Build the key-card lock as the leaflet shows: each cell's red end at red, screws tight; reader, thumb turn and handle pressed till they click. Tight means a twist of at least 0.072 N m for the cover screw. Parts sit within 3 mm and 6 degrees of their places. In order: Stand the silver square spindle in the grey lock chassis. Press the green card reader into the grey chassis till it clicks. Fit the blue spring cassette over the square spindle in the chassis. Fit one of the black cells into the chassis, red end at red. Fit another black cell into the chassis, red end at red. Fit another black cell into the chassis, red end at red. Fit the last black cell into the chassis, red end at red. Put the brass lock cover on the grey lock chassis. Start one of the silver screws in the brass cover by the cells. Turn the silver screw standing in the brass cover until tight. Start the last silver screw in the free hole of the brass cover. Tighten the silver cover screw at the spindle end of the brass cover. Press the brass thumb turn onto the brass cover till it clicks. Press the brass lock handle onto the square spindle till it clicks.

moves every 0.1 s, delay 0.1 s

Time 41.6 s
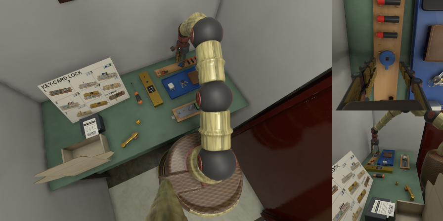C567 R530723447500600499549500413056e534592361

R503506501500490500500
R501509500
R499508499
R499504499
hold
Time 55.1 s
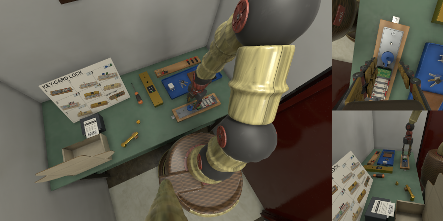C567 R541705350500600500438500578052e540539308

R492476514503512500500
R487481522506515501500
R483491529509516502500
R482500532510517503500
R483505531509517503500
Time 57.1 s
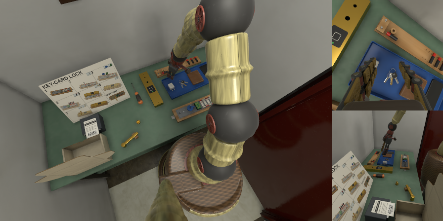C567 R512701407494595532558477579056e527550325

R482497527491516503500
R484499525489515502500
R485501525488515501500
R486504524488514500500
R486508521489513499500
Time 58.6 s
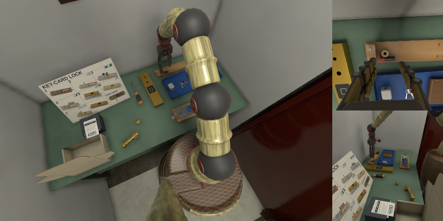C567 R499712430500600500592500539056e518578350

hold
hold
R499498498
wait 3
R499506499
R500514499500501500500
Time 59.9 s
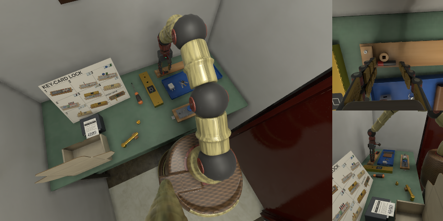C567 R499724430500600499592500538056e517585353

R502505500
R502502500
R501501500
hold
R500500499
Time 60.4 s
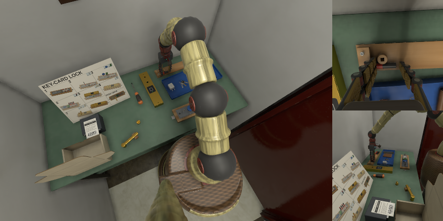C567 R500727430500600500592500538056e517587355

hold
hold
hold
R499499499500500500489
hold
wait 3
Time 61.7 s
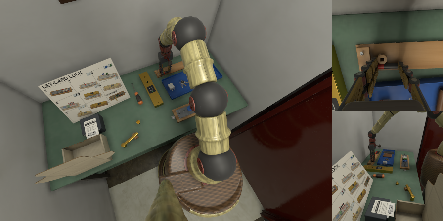C567 R500726430500600500592500538048e517587354

R499463498
R499462499
R499473498
R499486499
hold
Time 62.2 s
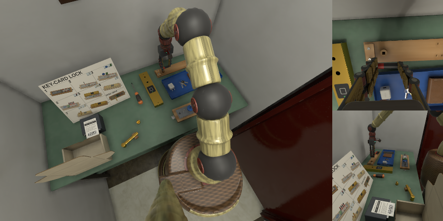C567 R500711431500600500592500538048e519578350

hold
hold
hold
R500493498501502500500
R501486497502504500500
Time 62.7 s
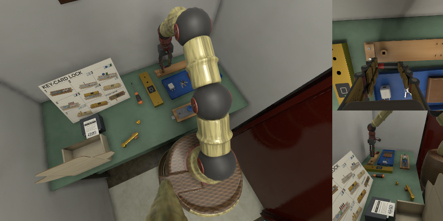C567 R500711430500600500593500538048e519577350

R506477493504507501500
R513473487507510502500
R521478481510513503500
R526488476512514504500
R529497474512514504500
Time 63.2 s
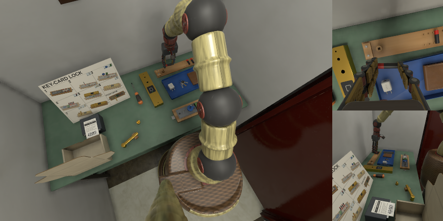C567 R507701425497599513598500521048e523564340

R529501475512515504500
R530504475510516504500
R530504473508517504500
R532503471504518504500
R533502469500519504500
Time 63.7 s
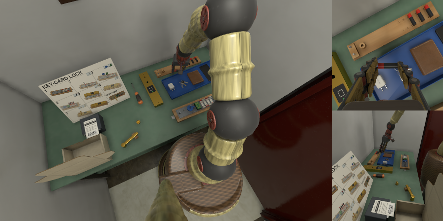C567 R523702412496595532600507493048e531553328

R534501469498519504500
R533500470496519503500
R532500469495519503500
R532499470495520503500
R532498469496520503500
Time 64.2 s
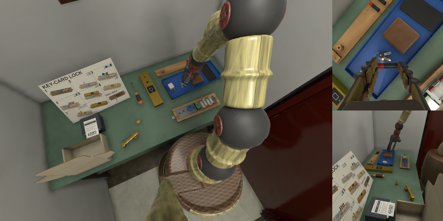C567 R540703396499596528590513459048e539547321

R533498469496519503500
R533497469495519502500
R532497470493519502500
R531496471491518502500
R531497471490517502500
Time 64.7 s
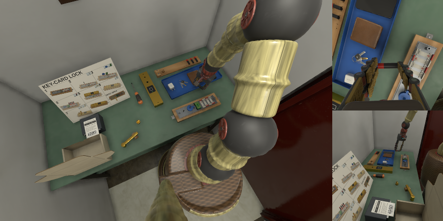C567 R557702380502598520570513430048e547543315

R530500472490516502500
R528504473490515501500
R523511478491513501500
R518517482493511501500
R512521488495509501500
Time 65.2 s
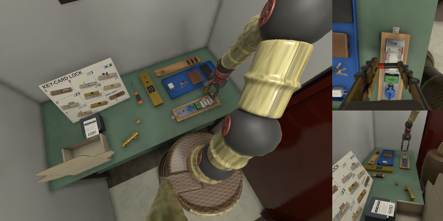C567 R572705367501600503548502412048e555543314

R506519494498507500500
R501514498499504499500
R499509499500502499500
hold
hold
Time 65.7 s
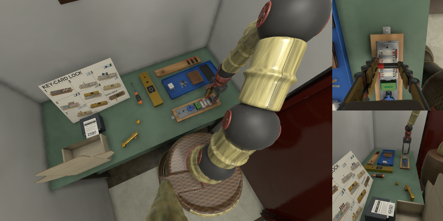C567 R574713364500600499539499408048e559549320

hold
R499503499
R499508499
R499513499
R499515499
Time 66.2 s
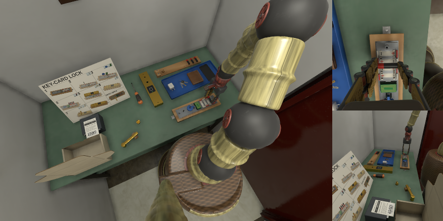C567 R574715364500600500539500408048e559550321

R499514499
R499510499501499500500
R499507499
R499504499
hold
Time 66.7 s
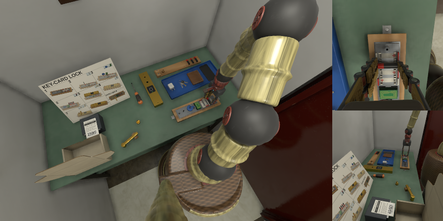C567 R575721364500600500540500408048e561554325

R499503499
hold
hold
R499503499500500500510
R499503499500500500507
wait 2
R499502499
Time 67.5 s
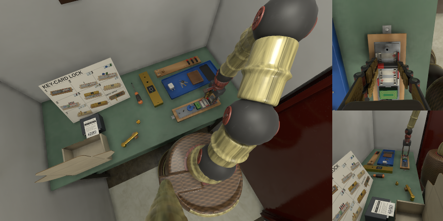C567 R575721364500600500540500408049e561555326

hold
hold
hold
hold
hold
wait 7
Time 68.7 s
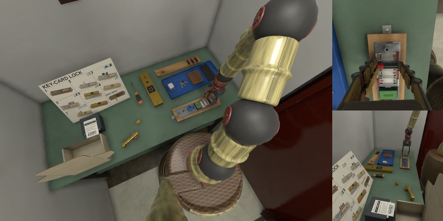C567 R575721364500600501540501408055e561555326

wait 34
R499499499
R499496499
R500493500
R501490501
R502491500
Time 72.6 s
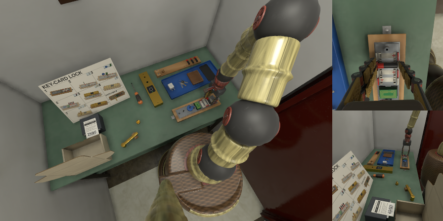C567 R575719364500600500540500408055e561554324

R502495500
R501498500
hold
hold
hold
R499499499500500500475
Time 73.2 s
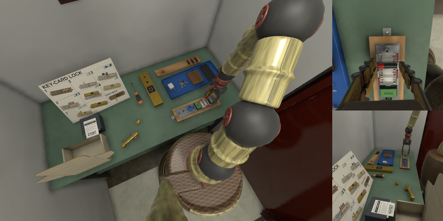C567 R576718364500600500540500408055e561552323

hold
hold
hold
hold
hold
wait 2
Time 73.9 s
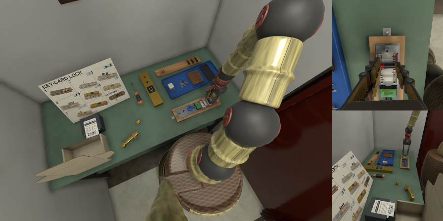C567 R576718364500600500540500408031e561552323

R499501499
R499503499
R499507499
R499511499
R499512499
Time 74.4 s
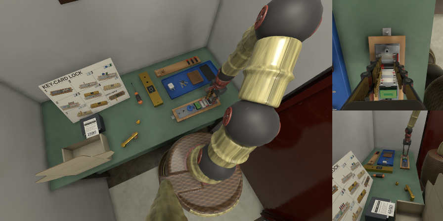C567 R576719364500600500540500408030e561553324

R499514499
R499509500
R499502500
R499490500
R499475500
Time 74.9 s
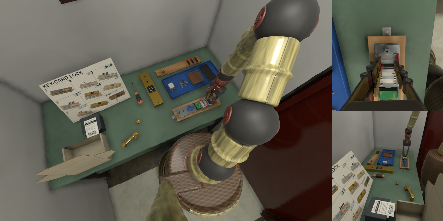C567 R576720365499600500540500408030e562554326

R498467499
R498472497
R499483498
R500493500
hold
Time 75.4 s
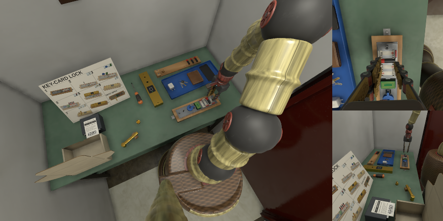C567 R576708364500600501540501408030e559546317

hold
hold
R498499499
hold
R498499499
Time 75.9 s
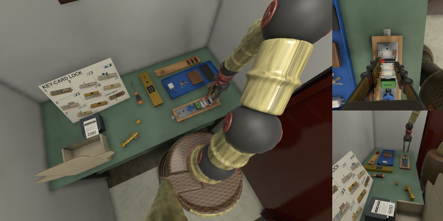C567 R576708364500600500540500408030e559546316

hold
hold
hold
R498494500500500500532
R498488501
R496479507502500499500
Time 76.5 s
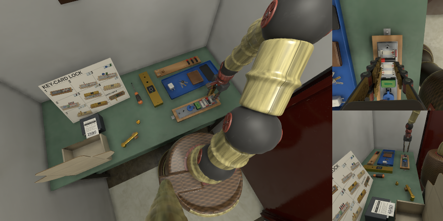C567 R575707364500600500540500408030e558546316

R493475515505500498500
R488479531510500498500
R484490543513500497500
R483500550515500497500
R482505552516500498500
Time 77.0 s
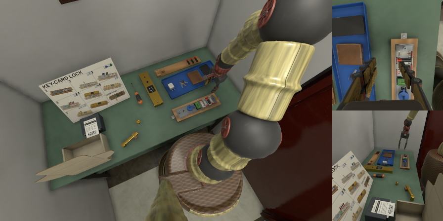C567 R571698379504599515540512409059e554542312

R482506552513500500500
R481505551510500500500
R480502551507500501500
R479501550504500501500
R480500551503500501500
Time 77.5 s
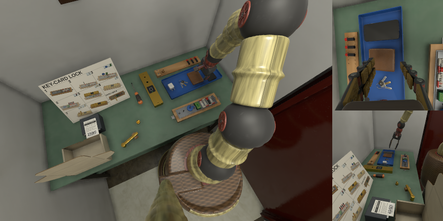C567 R562701406504594532540528413062e550549322

R480500551503500501500
R480498550501500501500
R480497549499500501500
R480496549494500499500
R481498546489500496500
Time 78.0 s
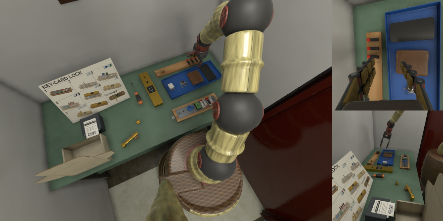C567 R554701430503594533540529413062e545559335

R483501543487501495500
R486507537487501495500
R489513527489501496500
R492518518492501497500
R495519510496500498500
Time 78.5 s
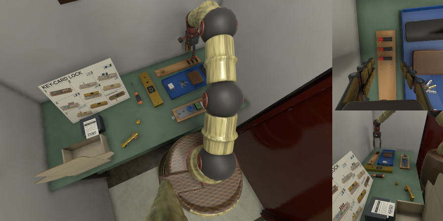C567 R546705452511599509539503408062e539580353

R497517505498500499500
R499512500
R499507499
R499502499
hold
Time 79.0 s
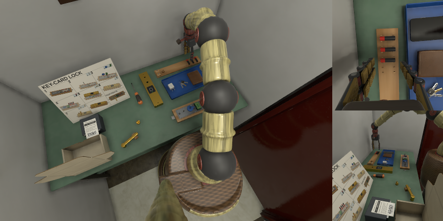C567 R545712454513599505539500408062e538590359

hold
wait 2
R500499499
R501499499
hold
hold
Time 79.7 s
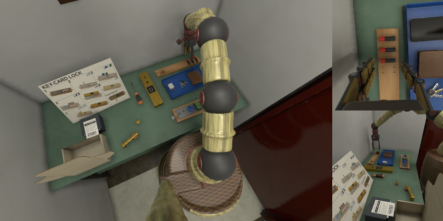C567 R546712454512599505539500408062e538590359

hold
R499502498
R499507498
R500514498
R500518499
R500522499500501499500
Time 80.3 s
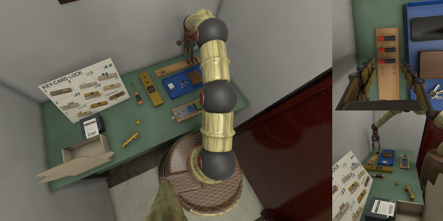C567 R546716454512599505539500408062e538592360

R499522500
R499519499
R500513499
R500506499
R499503498
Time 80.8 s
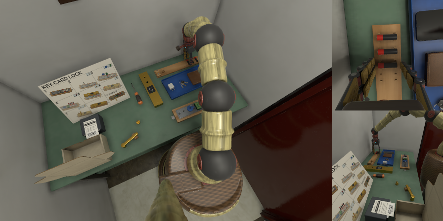C567 R546726454513599505538499408062e538599362

hold
hold
hold
R499499499500500500482
hold
hold
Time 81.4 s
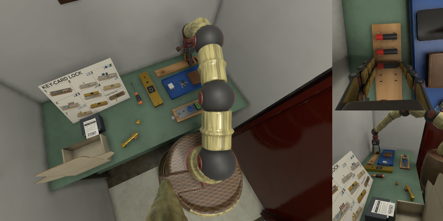C567 R546727454513599505538500408062e538600363

R500498499
hold
hold
hold
hold
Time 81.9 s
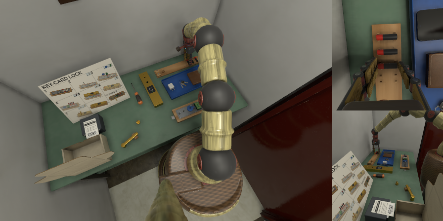C567 R546727454513599505538500408049e538600363

hold
hold
R499496499
R499492499
R499482499
R499468498
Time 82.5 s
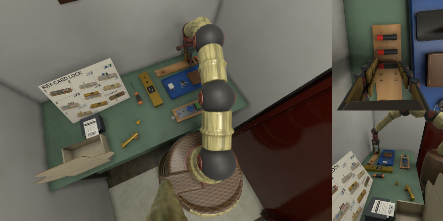C567 R546726454513599505538500408049e538599362

R499462498
R499466498
R499479498
R499491499500500500500
hold
